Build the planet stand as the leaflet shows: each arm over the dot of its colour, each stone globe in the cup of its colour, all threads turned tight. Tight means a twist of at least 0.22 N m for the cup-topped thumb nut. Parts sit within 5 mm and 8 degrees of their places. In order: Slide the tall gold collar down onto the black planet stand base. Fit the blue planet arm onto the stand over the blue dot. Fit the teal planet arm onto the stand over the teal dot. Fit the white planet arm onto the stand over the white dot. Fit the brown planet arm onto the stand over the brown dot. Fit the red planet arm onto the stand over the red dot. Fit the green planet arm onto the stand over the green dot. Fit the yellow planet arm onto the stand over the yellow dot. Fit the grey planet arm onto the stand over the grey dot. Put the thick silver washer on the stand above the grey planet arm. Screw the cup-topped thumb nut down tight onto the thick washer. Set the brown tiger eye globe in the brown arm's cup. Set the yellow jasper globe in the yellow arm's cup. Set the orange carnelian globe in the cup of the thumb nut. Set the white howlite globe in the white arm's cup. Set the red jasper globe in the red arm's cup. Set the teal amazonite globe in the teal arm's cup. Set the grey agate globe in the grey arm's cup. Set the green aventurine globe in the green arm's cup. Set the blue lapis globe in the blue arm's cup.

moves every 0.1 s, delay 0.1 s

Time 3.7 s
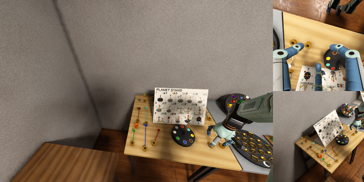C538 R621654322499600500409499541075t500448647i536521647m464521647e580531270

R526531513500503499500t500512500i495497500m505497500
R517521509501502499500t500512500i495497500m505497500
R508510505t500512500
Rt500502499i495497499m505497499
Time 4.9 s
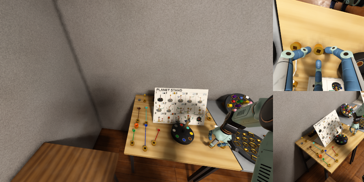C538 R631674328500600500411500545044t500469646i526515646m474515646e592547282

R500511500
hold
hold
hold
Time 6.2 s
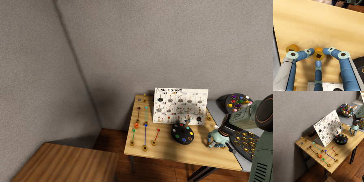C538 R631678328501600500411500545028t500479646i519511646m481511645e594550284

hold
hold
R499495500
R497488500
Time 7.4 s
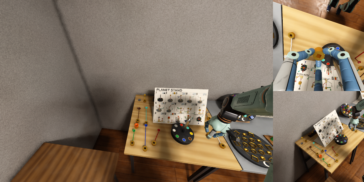C538 R610641327501600501407500536027t500479646i519511646m481511646e575528269

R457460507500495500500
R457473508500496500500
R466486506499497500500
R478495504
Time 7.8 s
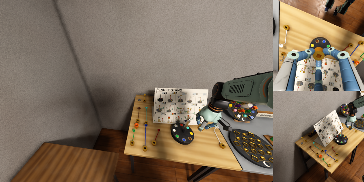C538 R592626330502600501404501529027t500480646i519511646m481511646e564521260

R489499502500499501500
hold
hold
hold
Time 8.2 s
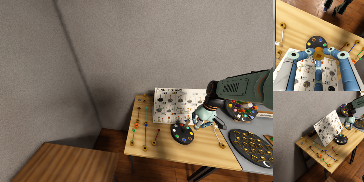C538 R588626331501600500404501528027t500480646i519511646m481511646e562520260

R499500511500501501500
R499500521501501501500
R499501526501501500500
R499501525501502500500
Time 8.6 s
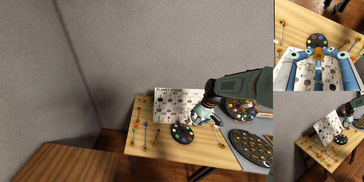C538 R588626337500600501404500529027t500480646i519511646m481511646e563522263

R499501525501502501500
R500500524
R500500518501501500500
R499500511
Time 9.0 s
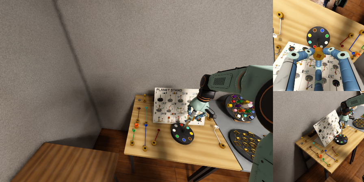C538 R588626347499600502405499531027t500480646i519511646m481511646e565527270

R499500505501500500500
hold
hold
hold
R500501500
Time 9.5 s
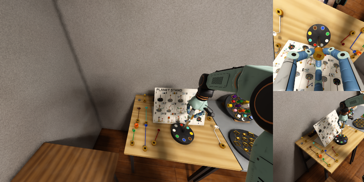C538 R587626349500600503405499531027t500480646i519511646m481511646e565528272

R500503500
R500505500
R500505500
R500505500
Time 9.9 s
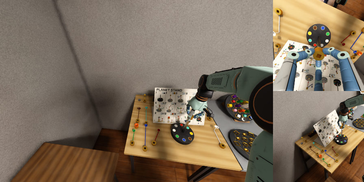C538 R588628349500600503405499531027t500480646i519511646m481511646e565528273

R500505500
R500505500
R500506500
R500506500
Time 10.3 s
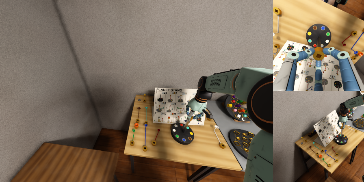C538 R588630350500600503405499531027t500480646i519511646m481511646e565529274

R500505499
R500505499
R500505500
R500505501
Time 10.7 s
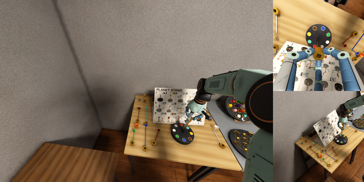C538 R588633349500600503405499531027t500480646i519511646m481511646e566529274

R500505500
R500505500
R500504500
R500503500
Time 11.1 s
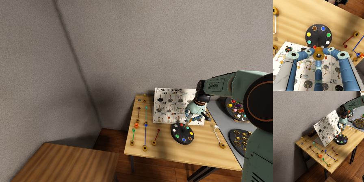C538 R588635349500600503405499531027t500480646i519511646m481511646e566530276

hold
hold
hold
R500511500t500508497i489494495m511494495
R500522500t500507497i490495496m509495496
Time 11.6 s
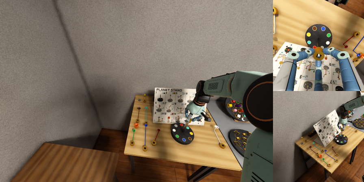C538 R588636349500600503405499531027t500480646i519511646m481511646e566530276

R500526500i491496496
R500526501t500506498m508496497
R500526500i492496497
R500524500501500501500t500505498m507496497
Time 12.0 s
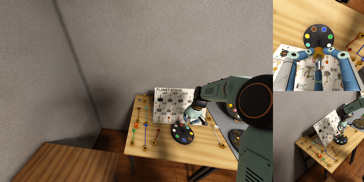C538 R588646350500600502405499531027t500479646i519511646m481511646e567534280

R501517500502500507500
R502509499503500513500i493496497m507497497
R502505499505500516500t500505498i493497497
R502504499505500516500m506497497
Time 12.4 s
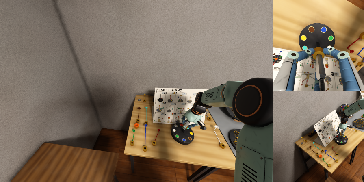C538 R588654349490599505406489531028t500479647i519511647m481511647e571537283

R502505500504500516500m507496497
R503505500504500516500t500506498i493496497m508495497
R503505500505500517500i492495496m509495496
R503507499505500516500t500507498i491494496m509494496
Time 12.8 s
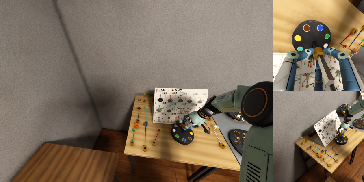C538 R588656349467594511411465529029t500479647i519512647m481512647e579541284

R501514500503500509500
R500521500m510494496
R499524500500500501500m510495496
R499523501t500506498
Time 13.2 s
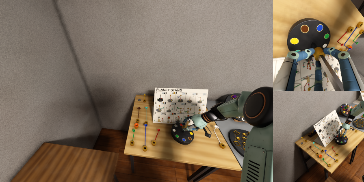C538 R589661349454588516417452527029t500479647i520512647m480511647e585546287

R499517501i491494496m509496496
R499510500t500505498
Rm508497496
hold
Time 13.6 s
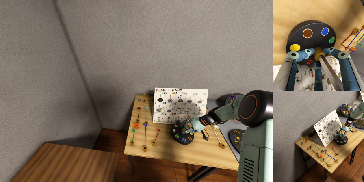C538 R589668349454587516417451527029t500479647i520512647m480511647e586551289

Rm509496496
Rt500507497i488492494m511495495
R499501501t500506498i491494496m509496497
Rt500502500i497498499m503499499
Rt500499500i501501500m499501500
Rt500497500i503502500m497502500
Rt500495500i504503500m495503500
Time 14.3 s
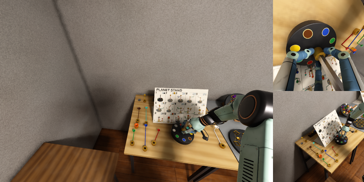C538 R589669349454587516417451527031t500478647i521512647m480511647e586551289

Rt500491500i507504500m493504500
Rt500490500i505502500m495503500
Rt500490500i503501499
Rt500490501
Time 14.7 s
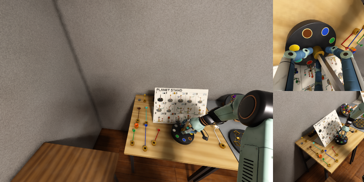C538 R589669350454587516417451527043t500473645i527516647m474515647e586551289

Rt500491502
Rt500491503
hold
R501499499t500491503
R501490499
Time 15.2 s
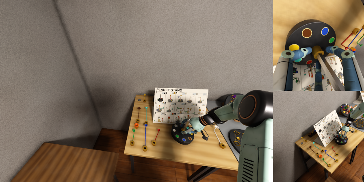C538 R588668350454587516417451527046t500471645i527516646m473516647e586551289

R501477500t500492503
R500465500499500499500t500500501
R499457500499500498500t500505499
R499453500499500497500t500507498
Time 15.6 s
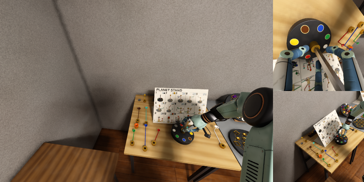C538 R589659349454588515417452528051t500462648i527516646m473516647e584545286

R499452499498499495500
R498451498498497494500
R496450497499496493500t500501500
R492451496500494492500
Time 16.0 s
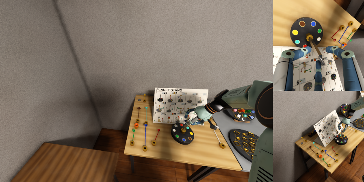C538 R588638349460591513413458527047t500469646i527516646m473516647e577534277

R487456493500492492500
R481469490500492494500
R474486488500493494500
R464505486500491493500
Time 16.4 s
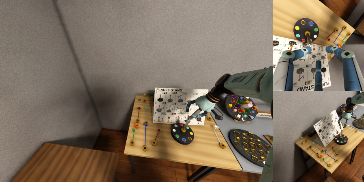C538 R583620345470595510407469518047t500469646i527516646m473516647e569526268

R456520483499489492500
R451530483499487491500
R451534484500486491500
R451537484500486492500
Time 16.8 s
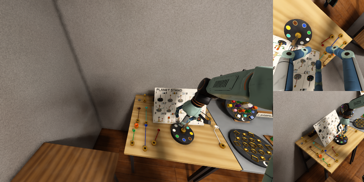C538 R565627339481598505402481503047t500469646i527516646m473516647e560522263

R452538484500486492500
R452537485500486493500
R451537485499486494500
R452538486499487494500
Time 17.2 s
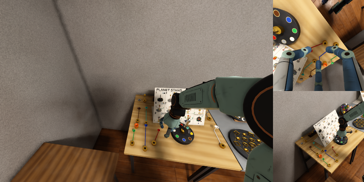C538 R544644332492600502402493482047t500469646i527516646m473516647e552523266

R452538486499488495500
R455535486499490497500
R461531488500492499500
R473523492
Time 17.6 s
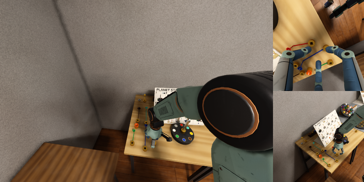C538 R523660326500600499407500464047t500469646i527516646m473516647e541529275

R483515494
R491507497500500501500
hold
hold
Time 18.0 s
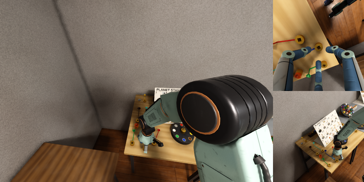C538 R514667323500600500408500461047t500469646i527516646m473516647e535533279

hold
R500510500
R500520500
R500524500500499500500
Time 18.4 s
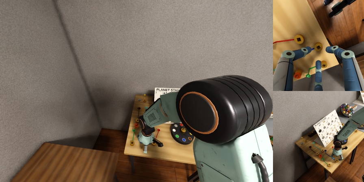C538 R514669323500600500408500461047t500469646i527516646m473516647e534534280

R500523500
R500517500
R500510500
R500505500
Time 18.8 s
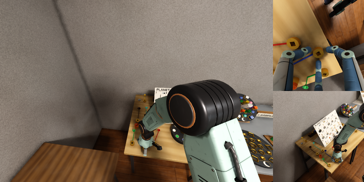C538 R514678323500600500408500460047t500469646i527516646m473516647e532540285

hold
hold
hold
Rt500512500i490494500m510494500
hold
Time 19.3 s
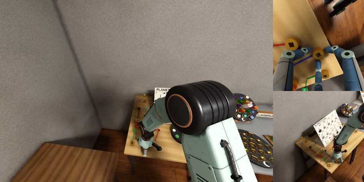C538 R514679323500600500408500460047t500469647i527516646m473516647e532541286

Rt500511500i490494500m511494500
Rt500501499i498499499m503499499
Rt500503498i495497497m505497497
Rt500506496i491495494m509495494
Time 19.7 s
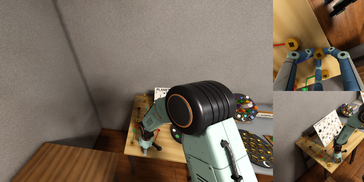C538 R514679323500600500408500460029t500478647i520512647m480511647e532540286

hold
Rt500507497
hold
Rm509495496
Ri491495496
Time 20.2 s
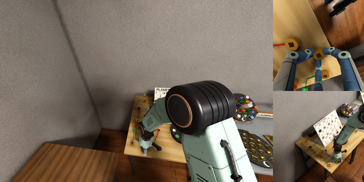C538 R514679323500600500408500460027t500479646i519511645m481511645e532541286

R501492500500504500500
R501478500500511500500t500507497
R504464501500520500500
R507455502500531500500
